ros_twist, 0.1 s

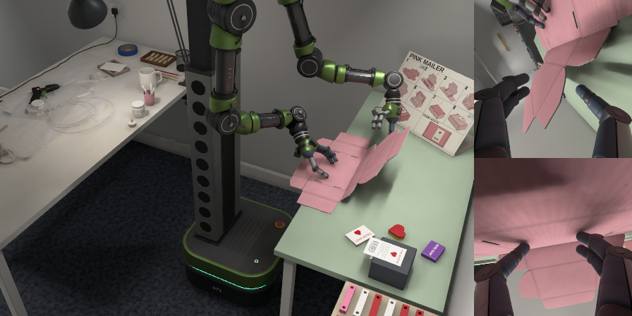R 400 -27 822, 78 8 -62, -3 100 9, 73, tips 0 -46 146, 12 44 147, -12 44 147. L 543 161 909, -3 -94 -34, 48 28 -83, 73, tips 0 45 146, 12 -45 147, -12 -45 147. Base. Camera 803 -1580 2052, -37 71 -60, 89 46 0

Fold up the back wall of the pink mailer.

right_twist: {linear: {x: 0.000, y: 0.000, z: 0.000}, angular: {x: 0.00, y: 0.00, z: 0.00}}
right_gripper: {position: 0.074}
right_thumb: {thumb_x: 0.000, thumb_y: 0.000, thumb_z: 0.000}
right_index: {index_x: 0.000, index_y: 0.000, index_z: 0.000}
right_middle: {middle_x: 0.000, middle_y: 0.000, middle_z: 0.000}
left_twist: {linear: {x: -0.046, y: -0.033, z: -0.112}, angular: {x: 0.47, y: 0.55, z: -0.06}}
left_gripper: {position: 0.073}
left_thumb: {thumb_x: 0.000, thumb_y: 0.000, thumb_z: 0.000}
left_index: {index_x: 0.000, index_y: 0.000, index_z: 0.000}
left_middle: {middle_x: 0.000, middle_y: 0.000, middle_z: 0.000}
cmd_vel: {linear: {x: 0.000, y: 0.000}, angular: {z: 0.00}}
